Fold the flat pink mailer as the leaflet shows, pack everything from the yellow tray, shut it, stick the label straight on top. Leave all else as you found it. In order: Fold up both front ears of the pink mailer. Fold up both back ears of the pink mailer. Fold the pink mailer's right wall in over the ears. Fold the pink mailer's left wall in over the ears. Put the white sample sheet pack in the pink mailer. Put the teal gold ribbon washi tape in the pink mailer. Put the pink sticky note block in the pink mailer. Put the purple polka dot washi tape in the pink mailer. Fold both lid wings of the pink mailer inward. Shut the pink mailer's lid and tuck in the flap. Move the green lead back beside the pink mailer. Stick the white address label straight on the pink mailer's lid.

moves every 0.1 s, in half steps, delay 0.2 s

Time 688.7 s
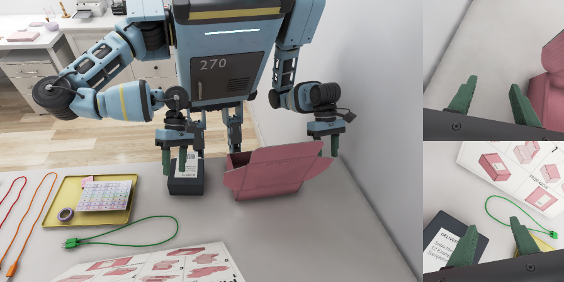C548 R469636342495573432443442442050e393586381 L602646369513579440402500479050e586650461

R401518447486466534500
R407518451487468532500
R416516456488470529500
R432512464491476525500
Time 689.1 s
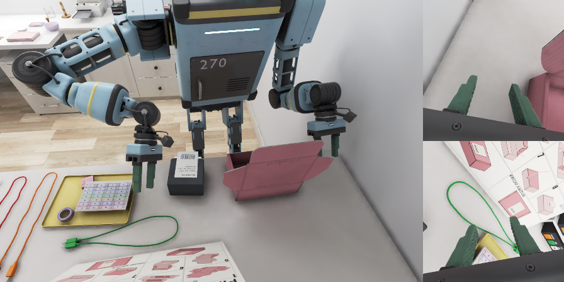C548 R448640330496564424475425438050e380579397 L602646369513579440402500479050e586650462

R449510472494482518500
R471506484496488511500
R489504494
hold
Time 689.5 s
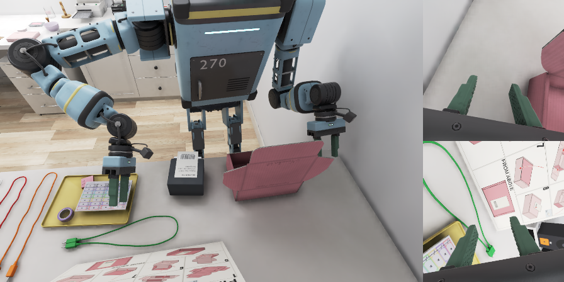C548 R435642323499559419498419441050e376576404 L602646369513579440402500479050e586650462

hold
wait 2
R500498500
L498500501
R503498501
